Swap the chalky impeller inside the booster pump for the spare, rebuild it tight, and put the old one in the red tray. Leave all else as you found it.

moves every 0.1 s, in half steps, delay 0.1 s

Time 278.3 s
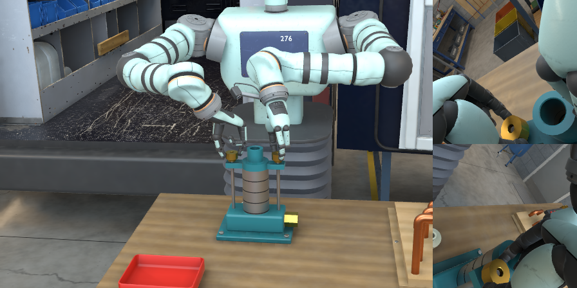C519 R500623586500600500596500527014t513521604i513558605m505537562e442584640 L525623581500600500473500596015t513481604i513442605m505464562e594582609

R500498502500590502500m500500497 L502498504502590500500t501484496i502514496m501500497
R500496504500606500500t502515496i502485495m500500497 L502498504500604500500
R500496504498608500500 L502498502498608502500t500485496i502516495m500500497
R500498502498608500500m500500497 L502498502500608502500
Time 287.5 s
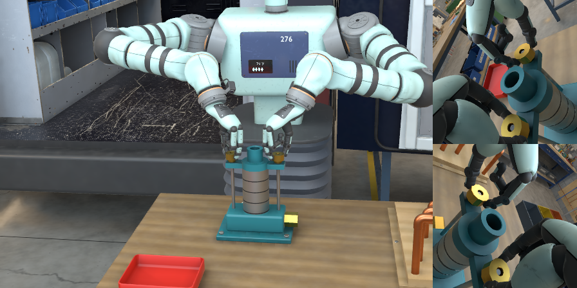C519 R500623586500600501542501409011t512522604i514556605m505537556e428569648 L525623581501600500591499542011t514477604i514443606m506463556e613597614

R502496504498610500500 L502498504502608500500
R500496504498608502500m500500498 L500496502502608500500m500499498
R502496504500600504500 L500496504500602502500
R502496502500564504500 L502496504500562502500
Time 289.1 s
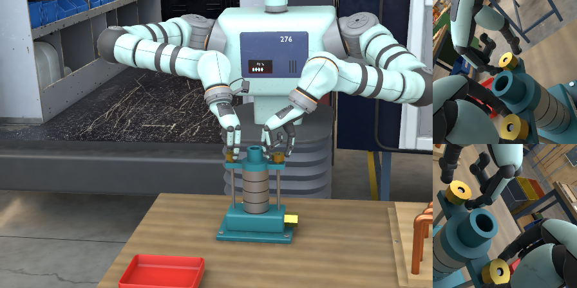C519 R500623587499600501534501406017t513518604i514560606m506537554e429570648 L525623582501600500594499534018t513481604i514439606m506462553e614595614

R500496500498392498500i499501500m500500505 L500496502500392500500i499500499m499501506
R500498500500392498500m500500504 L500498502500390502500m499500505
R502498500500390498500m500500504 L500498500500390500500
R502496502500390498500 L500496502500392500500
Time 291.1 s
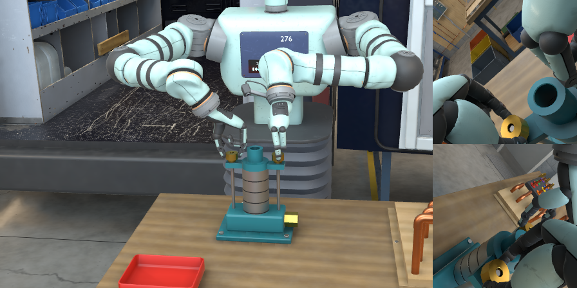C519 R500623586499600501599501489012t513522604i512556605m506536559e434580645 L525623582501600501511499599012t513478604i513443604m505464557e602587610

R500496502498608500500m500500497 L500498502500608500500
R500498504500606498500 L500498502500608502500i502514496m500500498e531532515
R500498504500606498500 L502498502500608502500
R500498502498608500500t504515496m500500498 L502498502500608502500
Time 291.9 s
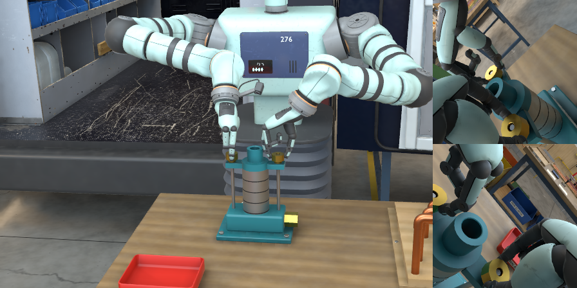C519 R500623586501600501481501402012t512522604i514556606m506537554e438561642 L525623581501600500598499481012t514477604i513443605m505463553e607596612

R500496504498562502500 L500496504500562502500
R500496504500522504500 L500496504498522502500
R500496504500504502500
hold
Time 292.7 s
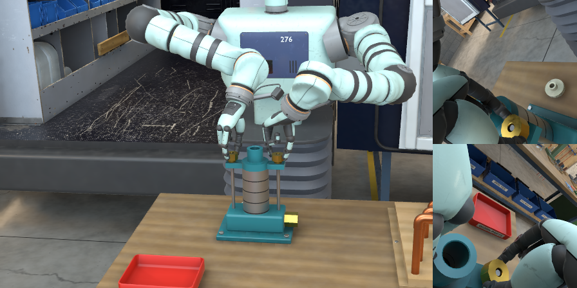C519 R500623586500600499439500421012t513522604i513556606m506538553e450556638 L525623581500600500579500438012t513478604i513443605m505463553e597593610

R500498504502410500500t500499500 L502496504500410500500i500499500e565526516
R500498504500396500500t499498500i501501500 L500496502500394500500t501501500i500498500
R500496504498392500500t499497500i501501500 L500498502500392500500t500502500i500498500
R500498502498390498500t499495500i500505500m500500501 L500500502500392502500t500503500
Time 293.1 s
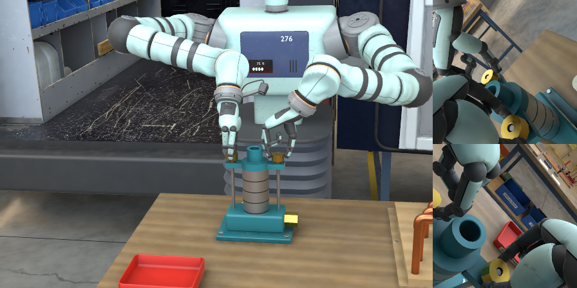C519 R500623587500600501492501400015t513520604i513559606m506538553e436563643 L526623581501600500600499493015t513479604i513441605m505463553e609596613

R498498500500390498500i500504499m500499505 L500498502500392502500i500498500e516488502
R498496500500392498500i499503499m500499506 L500496502500392500500t500503500i500499500m500501503
R500496500500392498500t500499500m500499506 L500496500500392500500m500501506
R500498500500392498500i499500500m500500505 L500496500500392500500t500502500m500501506
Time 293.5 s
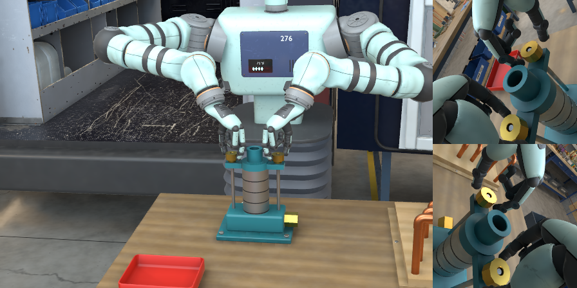C519 R500623587499600501569501428021t513516605i513563605m506537557e427571649 L525623582501600501572499569019t513482604i513438605m505463554e613592613

R500498500500392498500i500499500 L500496502500392500500m500500505
R502496502500392498500 L500496502498392500500i499499500m500500504
R504496504500398498500 L502496500498398498500
R506496505498436500500 L504494502498436498500
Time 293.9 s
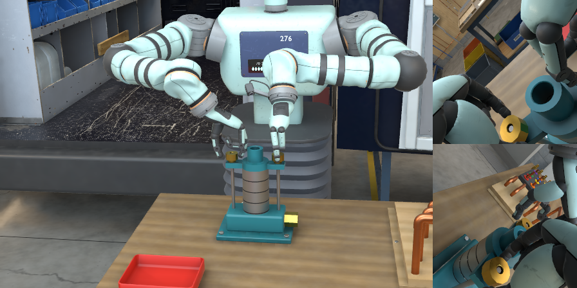C519 R499623586500600501600500501021t513516605i513563605m506536562e436580643 L525623582499600501498499600020t513483604i513438605m505464560e600583609

R504496502498478502500
hold
hold
Rt500503500i500498500 L500498502t500498500i500502500
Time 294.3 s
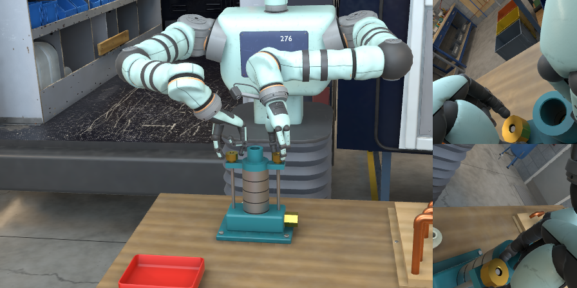C519 R500623586500600500595500530021t513515605i513563605m506536562e442581640 L525623582500600500471500596020t512483604i512437605m505464562e593577608

Rt500509500i500493500 Lt500493500i500508500
R500498502500502500500t500502500i500498500 Lt500499500i500502500
R502498504500504500500t500507499i500494499m500500499 L502496502500502500500t501494499i501506499m500500499
R502498504500506500500t500503500i500501500m499500500 L502496502500508500500t500502500i500503500m500499501
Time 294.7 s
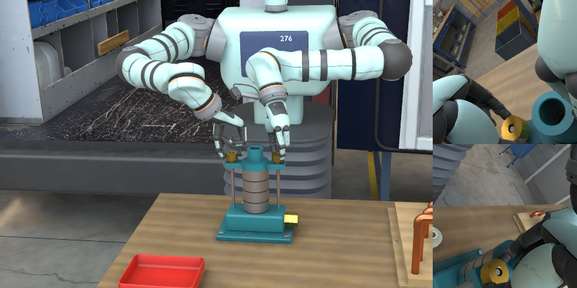C519 R500623586500600500596500529014t513521605i513559605m506536562e442581640 L525623581500600500471500596015t513480604i512441605m505464562e593578608

R502496502500518500500t500499500 L502498502500518500500
R502496502500554500500t501505499i501495499 L502498504502554500500t500498500i500501500m500500501
R500498502500590502500t501512497i501488497m500500497e438482538 L502498504502590500500t500491498i501508498m500500498
R500498504500604500500t502516496i502484496 L502498504500604502500t501485497i502514496
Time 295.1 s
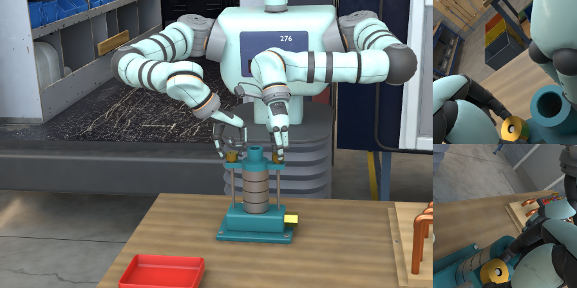C519 R500623586500600500600500508014t512521605i513559605m505536562e437581642 L525623581501600501492499600016t513481604i512442605m505463562e598582609

R502496504498606500500 L502496504500606502500t501486497i502514496m500500497
R502496504498606500500t503515496m500500497 L502496502500606502500t501486497i503515496m500500497
R500496504500604498500 L502496502500604502500
R502496504500604498500m500500497 L502496502500604502500t500487496m500500497
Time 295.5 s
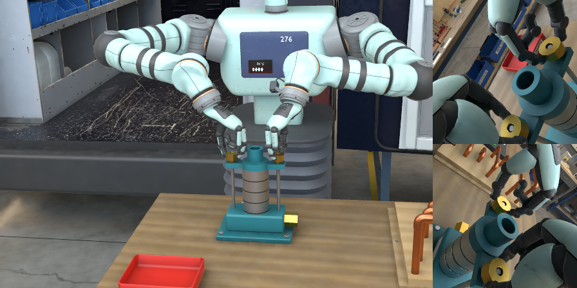C519 R500623586499600500575501434011t511523604i514557605m505537559e428570649 L525623582501600501566499575011t514477604i513443605m505463559e613592613

R502496502498606500500i501485496 L500496502500608502500
R502496502498608502500m500500498 L500496502500608500500e462516494
R502496502500610502500 L500496502500608500500i501516495m500500498
R500496502500610502500m500500498 L500498502500608502500
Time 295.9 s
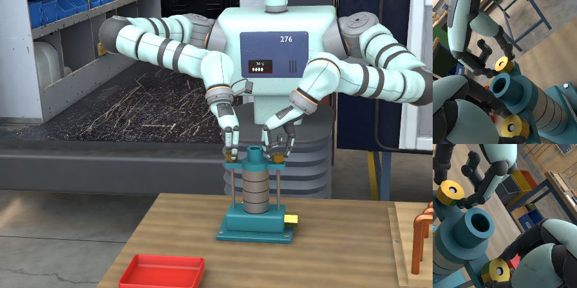C519 R500623587501600501504501400011t511523604i513557605m505537556e434562645 L525623581501600500600499504011t513477604i514443605m505463556e611596613

R500496502498602502500 L502496504500602502500
R500494502498566504500 L500496504498566500500m500500498
R500494502500526504500m500501499 L500496502498526500500
hold
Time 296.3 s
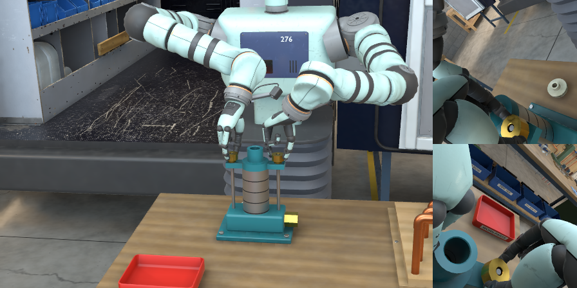C519 R500623586501600500439500421011t512522604i513557605m505537554e451554638 L525623581500600500579500439011t514477604i512443605m505463555e597593610

hold
Lm500499499
hold
hold
L502494502
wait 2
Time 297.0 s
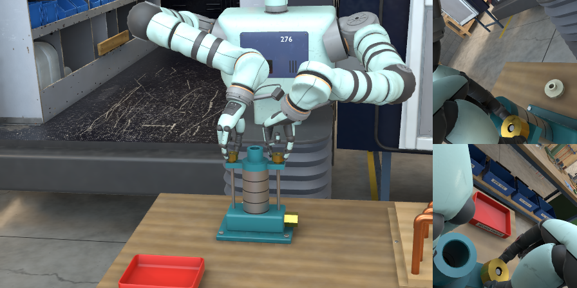C519 R500623587500600500437500422012t512522604i513557605m505538553e452554638 L525623581500600500578500437012t514477604i512443605m505462553e596592610

R500496502500494500500t502513497i501489497 L502496502500494500500t499489497i502512496
R500496502500482500500t501505499i501496499 L502496502500480500500t500496499i501505499
R500496502500446500500t500499500i500501500 L502494502500446498500t500501500i500499500
R502498502500410500500 L500496502500410498500t501502500
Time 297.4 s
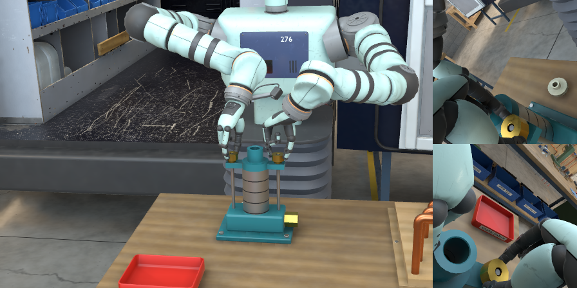C519 R500623586500600500447500415013t513522605i513557605m505538553e450555638 L526623581500600500585500447013t513478604i513442605m505462553e598593611

R500496504500396498500t499499500i500502500 L500496502500394500500t501502500i500499500
R500498504500392498500t499498500i500502500e426538541 L502496502500392502500t501503500i500499500e557504514
R500498502500390500500t499495500i500504500m500500501 L500498504498392502500t500503500i500497500
R500498502500392498500t500495500i500504500m500499504 L500498504498392502500t500503500
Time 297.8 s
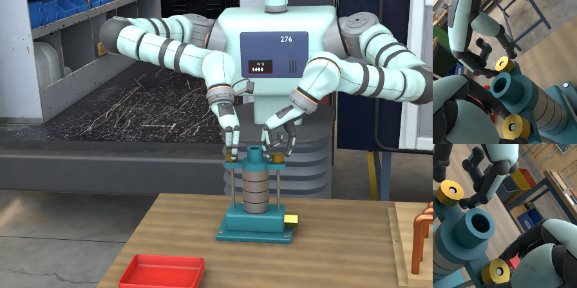C519 R500623587499600501524501403017t512520605i513561605m505538553e433563646 L526623581501600500597499524017t514480604i512440605m505462553e612594613

R500498502500394498500m500499506 L500498502500394502500m500500502
R498496500500396498500t501499500i500501500m500499506 L500496502500396502500t500502501m500501505
R500496500500394498500i500499500m500500505 L500496502500394500500m500502506
R502498500500392498500i500499500 L500496500500392500500t499501500m500501506
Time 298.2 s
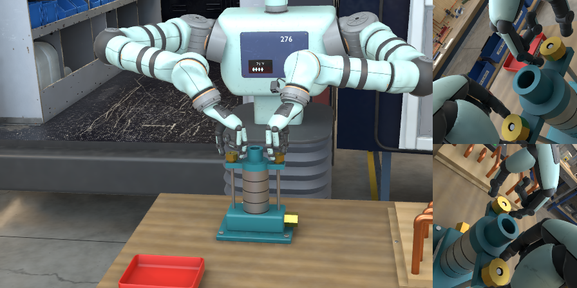C519 R499623586499600501591501459021t512516605i513563605m505536560e429574648 L526623582500600500540500592020t513483604i512437605m505464557e609587611

R502498502500392498500m500500502 L500496502500392500500t499501500m500500505
R504496504500396498500 L500496502500398500500
R504496504498432498500m500500501 L502494502498434498500
R504496504498474500500 L504494502500474498500m500500501
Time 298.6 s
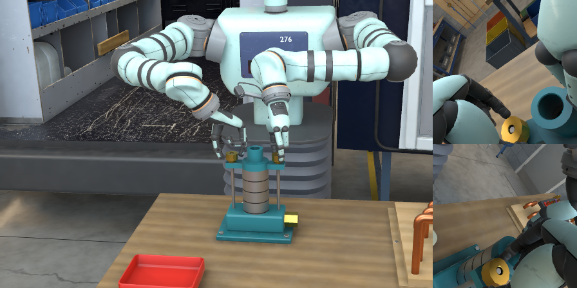C519 R499623586501600500597499525021t513516605i513563605m505536562e439580641 L525623581500600500476500597021t513484604i512437605m505464561e596579608

R504496504
L502496504500500500500
hold
L500498502
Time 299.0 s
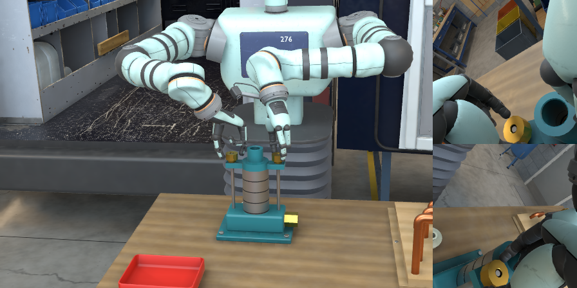C519 R500623587501600500595499530021t513516605i513563605m505536562e442580640 L526622581500600500470500595021t513484604i512437605m505464562e593576608

L500500502
L500500504
L500498504
hold
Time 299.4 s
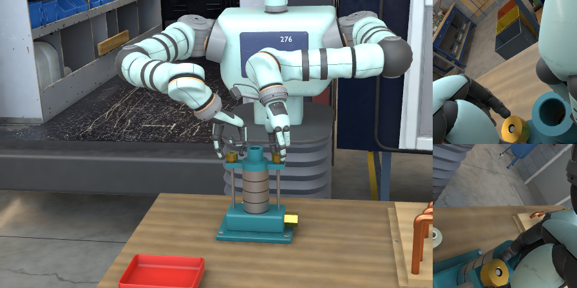C519 R500623586501600500595500530021t513516605i513563605m505536562e442580639 L525623581500600500470500596021t513484604i512437605m505464562e593576608

hold
Rt500505500i500495500 Lt500495500i500505500
R500498502500502500500i500490500 L500498502500502500500t500490500
Rt500505500i500495500 Lt500495500i500505500
R502496502500502502500t500505500i500497500 L502496502500502500500t500499500i500505500
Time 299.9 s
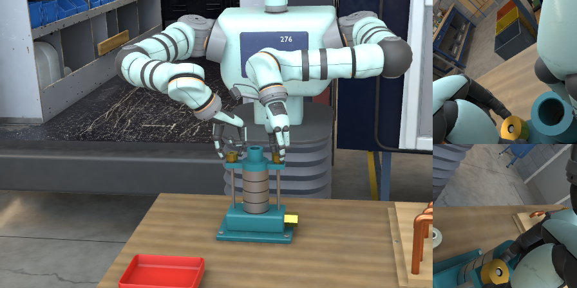C519 R500623586501600500596499529015t513520605i513558606m505536562e442580640 L525623581500600500471500596014t513480605i512441605m505464562e593576608

R500496502500508502500t500501499i500497499 L502496502500506500500t500499500i500502500e506516501
R500498502500518500500t500507499i501490498m500500499 L502498502500514500500t501492498i501507498m500500499
R500498502500550500500t501513497i502484496m500500497 L502498502500534500500t501485496i502513496m500500498
R500496502500582500500t502516495i503481494 L502496502500554500500t501482495i502516495m500500497
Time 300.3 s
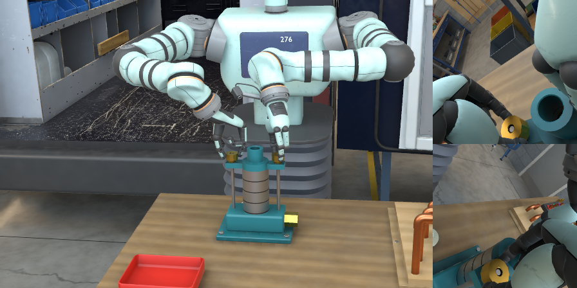C519 R500623586500600500599500517013t512521604i513557606m505536562e440580640 L525623581500600501480500598013t513479605i513443605m505464561e595578608

R500498504500596500500m500500497e446468537 L502496502500562500500i502514496m500500497
R500496504500592498500t502516495i502482494m500500497 L500496502500558502500i502515496m500500497
R500496504498556498500 L502496502498536502500m500500497
Rt504516496m500500497
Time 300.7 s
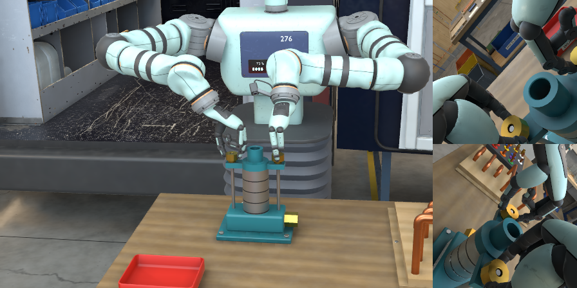C519 R500623586500600500589500454012t511522604i513556605m505536558e429573648 L525623581500600500522500598012t514478604i512444605m505464558e604586610

R500496502 L500496502500502500500m500500497
Rt504514496i503484495m500500497
Rt502512497i502487496 Lt499487497i502511497
R500496504500496500500t500504499i500496499m500500501 L500496502500494500500t500496499i501504499m500500501
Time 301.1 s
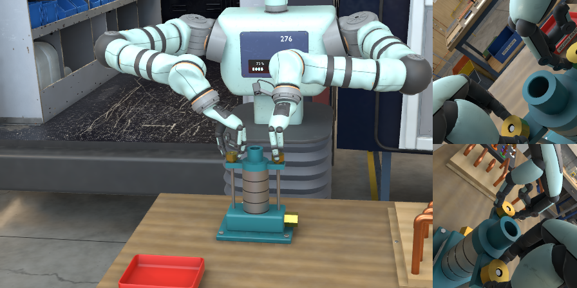C519 R500623586500600500587500451012t512522604i513556605m505536555e428572649 L525623581500600500525500597012t514478604i512444605m506464555e606587610

R500496504500484500500t499500500i499500500 L500496502500486500500t500501500i500499500
R500496502500450502500t500499500i500501500 L500496502500466500500t500501500i500498500
R500496502500418502500t500498500i500501500 L500498502500444500500t500501500i500498500m500500501
R500498502500404500500t500497500i501501500 L500498502500436500500t501502500i500498500
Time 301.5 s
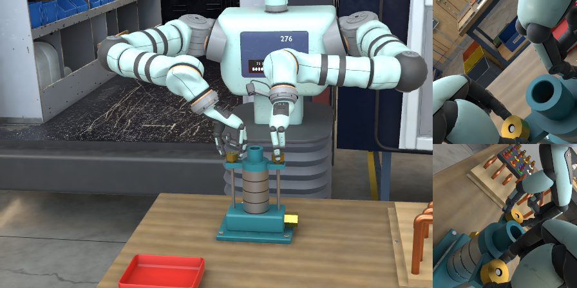C519 R500623586499600500597501476014t512521604i512559606m505536556e430575647 L525623581500600500505500600015t514480605i512441605m506464556e603585610

R502498502500406498500t500495500i500504500m500500501 L500496502500440500500t500504500i500496500m500500501
R504496502500442500500i500504499m500500504 L502494502500464500500m500500503
R502496504500480502500m500500505 Lt499503500m500500505
Rt501499500i501501500 L502496504498498500500
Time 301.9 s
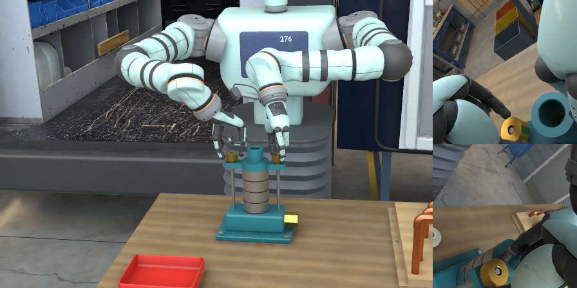C519 R500623586500600500595500530021t512516604i512563605m505536559e442580639 L525623581500600501471499596020t514484605i512437605m506464559e593578608

Rm500500503 Lm500500503
L500498502500500500500t499500500
Rt500503500i500498500 Lt499496500i500503500
Rt500509500i499492500 Lt499494500i500506500
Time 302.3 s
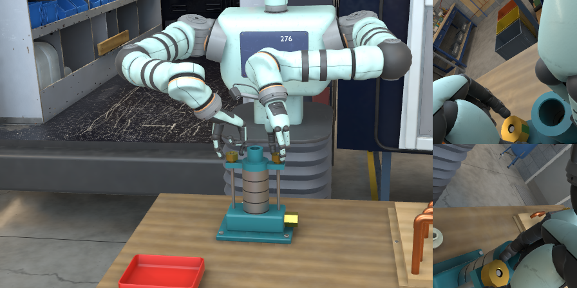C519 R500623587500600500595500530021t513516604i513563605m505536562e442580639 L525623581500600500470500595021t513484605i512437605m506464562e593578608

R502498502500502500500t500503500i500496500 L502496502500502500500
Rt501514497i501485497m500500499 L502496504t500495500i500505500
Rt501503499i501495499m500501500 Lt500500499i500506500
R502496502500502500500t502517495i503482494m500500499 L502496502500502500500t500492498i501508498
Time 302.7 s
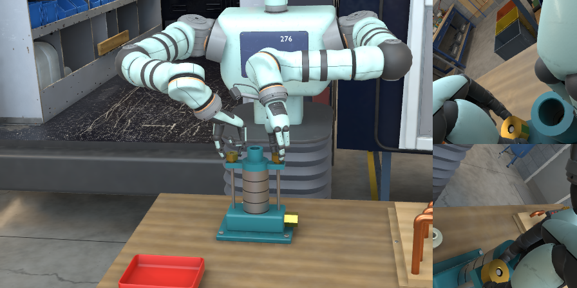C519 R500623586500600500596500529012t513522604i513557605m505536562e442580640 L525623581500600500471500596014t513480605i512442606m506464562e593578608

Rt503529488i505471487m500500497 Lt502478493i504521492m500499498
R502496502500506500500t504534484i505466483 L502498504500506500500t504466486i506531485m500500497
R500496504500516500500i505467483 L502496504500516500500t504464483i506532483
R500496504500536500500t505534484m500500497 L500496504500536500500t504464483i505533483m500500497
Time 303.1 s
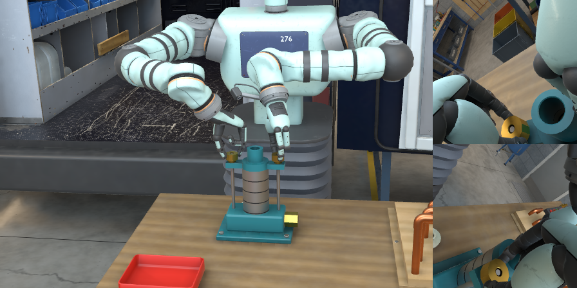C519 R500623586500600501597500525010t512523604i514556605m505536559e441580640 L525623581501600500475500597011t513478604i513445605m506464560e594578608

R502496502498556500500e459488524 L500496502500556500500
R500496502498564500500m500500497 L502496502500564502500m500500497
R500496502500566500500 L502496502500566502500i506533482
R500496502500566500500m500500498 L502498502500566500500
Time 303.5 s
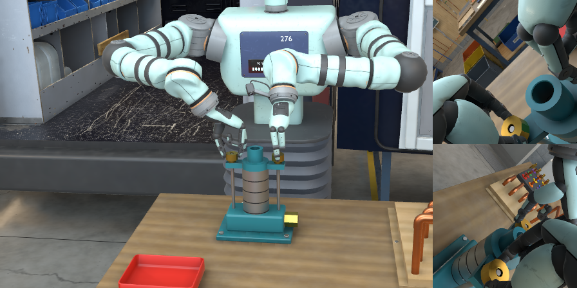C519 R500623586500600500599500483010t512523604i514556605m505536556e433577645 L525623581500600500517500599011t513477604i513445605m506464557e602586610

R500496502500566500500 L502498502500566500500t504466484i506532483m500500498
R500496502500566500500 L502496502500566500500
R500496502500564500500t506534484m500501498 L502496502500566500500
R500496502500564500500 L502498502500566500500t503467485i506532484m500499498
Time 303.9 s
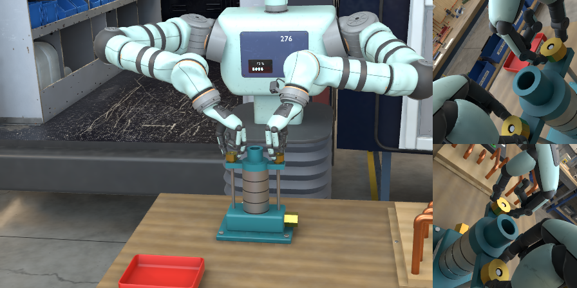C519 R500623586500600500574500433010t512523604i514556605m505537554e428568649 L525623581500600500568500574010t514477604i512445605m506464554e613592613

R500496502500566500500 L500498502500568500500
R500496502500568500500 L500496502500566500500e500518504
R500496502498562500500 L502496502502560500500t501468486i506531485
R500496502498538500500 L500496502500538500500
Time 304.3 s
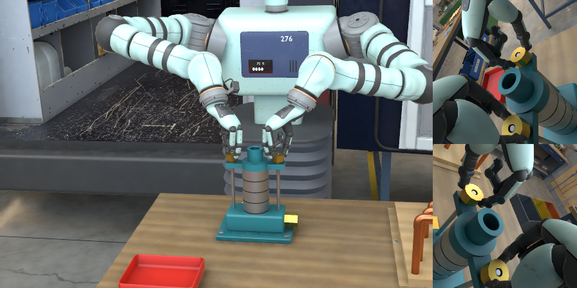C519 R500623586500600500538500408011t512523604i514556605m505537553e430562648 L525623581500600500593500538011t515477604i513444605m506463553e614594614

L500496502500514500500
Lt500469486i506530485
Rt507534484i505468484
hold
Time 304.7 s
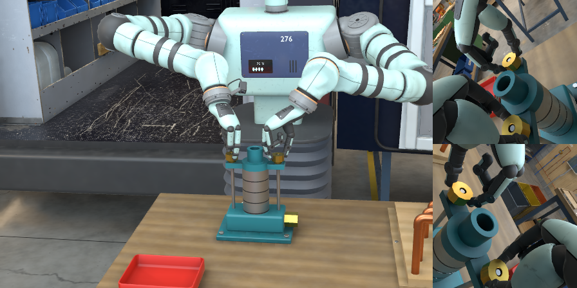C519 R500623586500600500528500404011t512523604i514556605m505537553e431561647 L525623581500600500596500527011t515477604i512445605m506463553e613595614

hold
hold
L502494502
hold
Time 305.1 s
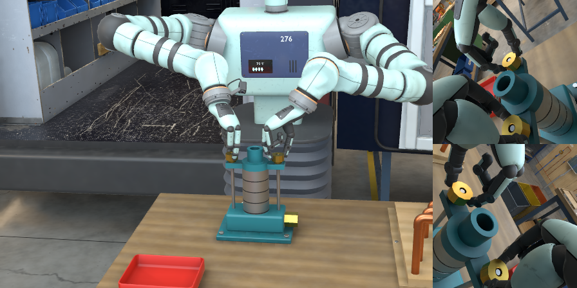C519 R500623586500600500528500404011t513523604i513556605m505537553e431561647 L525623581500600500596500527011t515477604i512444605m506463553e613595614

hold
R502496504500520500500 L502494502500520500500t499469487i506531485
R500496504500540500500 L502494502500540500500
R500496502500546500500 L502494502500546500500
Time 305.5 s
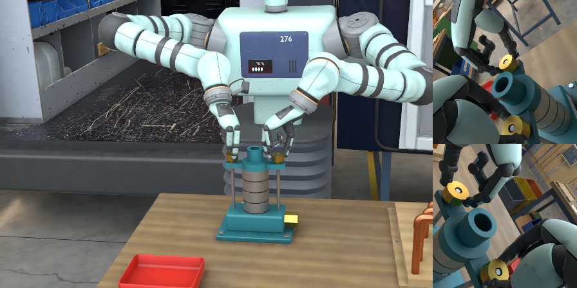C519 R500623586500600500518500402011t513523604i513556605m505537553e432561647 L525623581500600500599500517011t515477604i512444605m506463553e613595614

R502496502500542500500 L502494502498542500500
R500496502500526500500 L502496502500526500500
L502496502500510500500t498470487i506530485
hold
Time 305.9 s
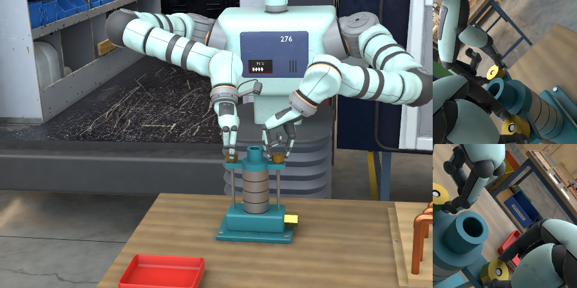C519 R500623586501600500494500400011t512523604i513556605m505537553e437558644 L525623581500600500600500493011t515477604i512444605m506463553e610595613

Lt497472488i505530486
R500496502500504502500 L502494502500502500500
R500496502500520502500 L502494502500520500500
R500496502500538500500 L502496502500538500500t499470487i504532484
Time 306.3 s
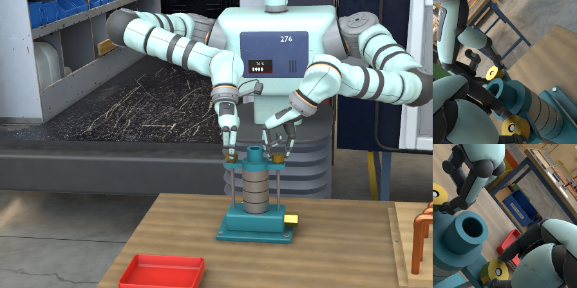C519 R500623586500600500491500400011t512523604i514556605m505537553e438558644 L525623581500600500599500489011t513477604i514444606m506463553e609595613

R500496502500546500500t507534483 L500496502500544500500t500469486i504533483
R500496502500544500500 L500494502500542500500
R500496502498526500500 L502494502500526500500
hold
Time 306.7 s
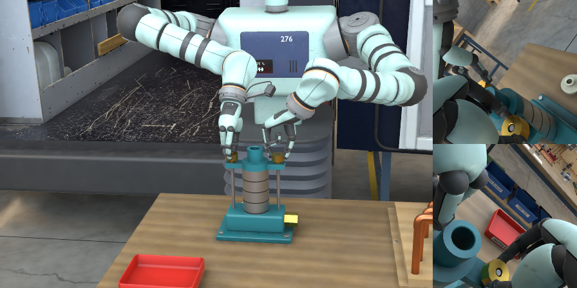C519 R500623586501600500461500408011t510523604i514556605m505537553e445555641 L525623581499600500592501461011t513477604i513444605m506463553e604595612

R498496504500502502500
Rt511534483
Lt500470487i505532484
R500496502500502500500 L500494502500504498500t501469485i506534482
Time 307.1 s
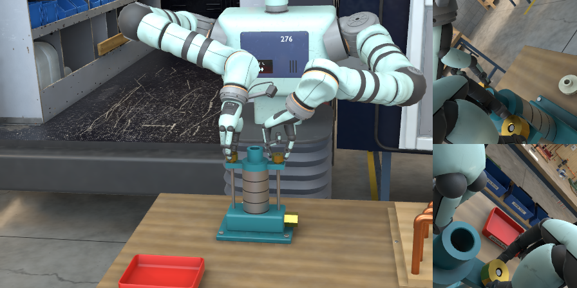C519 R500623586500600500460500408011t510523604i514556605m505537553e446554640 L525623581499600500591501459011t513477604i513444605m506463553e603594611

R500496502500514500500 L500494502500514498500t501467484i506535481
R500496502500528500500 L502496502500526500500
R500496502500532500500 L502494502498532500500
R500496504500530500500 L502494502498532500500
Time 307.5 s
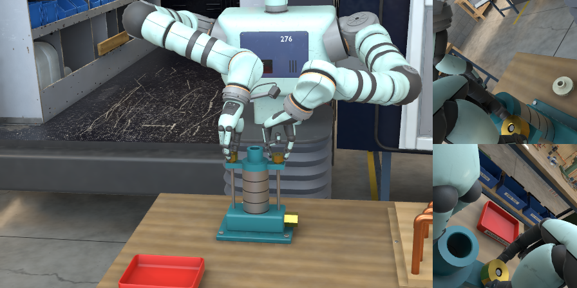C519 R500623586500600500448500415011t511523604i514556605m505537553e449553639 L525623581500600500585500447011t515477604i512444605m506463553e600594611

R500496504500520500500 L500494502500520500500t499467484
Rt512535482i505468484
hold
R498496504500502500500
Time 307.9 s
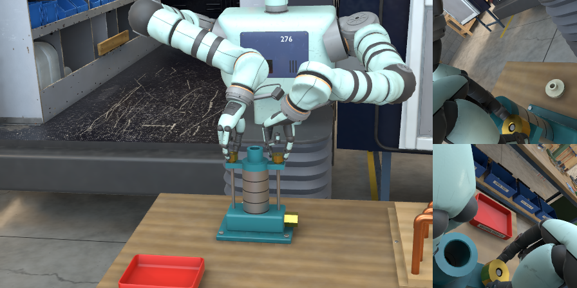C519 R500623586500600500439500421011t510523604i514556605m505537553e453551638 L525623581500600500578500438010t516476604i512444605m506463553e596592610

Rt510527489i503475490 Lt497474490i505528488
Rt503510498i501491498 Lt498491498i502510498
Rt499500500i500501500 L502496502500502500500t500501500i500499500
Rt499499500i499501500 L502496502t500501500i500499500
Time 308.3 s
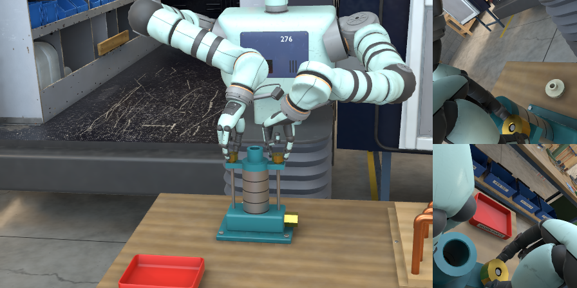C519 R500623586500600500438500421012t511522604i515557605m505537553e453551638 L525623581500600500578500438012t516477604i512443606m506463553e596592610

Rt499499500i499502500 Lt499502500i500499500
Rt500498500i500502500 Lt499502500i500499500
R500498502500502500500t501494500i500505500m500500501 L500492504t499506500i500496500m500500501
Rt502488500i500511500m500499505 L500468504t498509500i501491499m500501505
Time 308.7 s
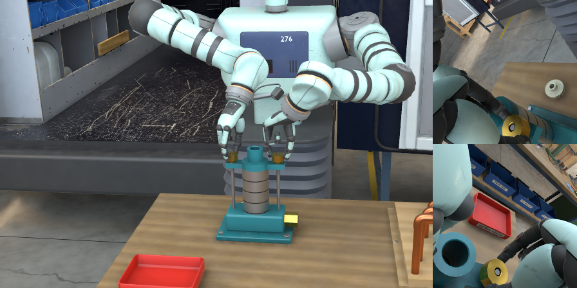C519 R500623586500600500438500422017t510519604i514560605m505537553e453551638 L525622581500600500578500437016t516480605i512440606m506463553e596592610

R502492502t502491500i499509500m500499507 L504444502t498507500i501494499m500500505
R502468504i499504500m500499506 L518440500500494500500t498504500m500500505
R501444508500498500500t501499500m500500505 L530448497500486500500t498501500m500500505
R511440531500486500500i499500500 L536466498500476500500i500501500
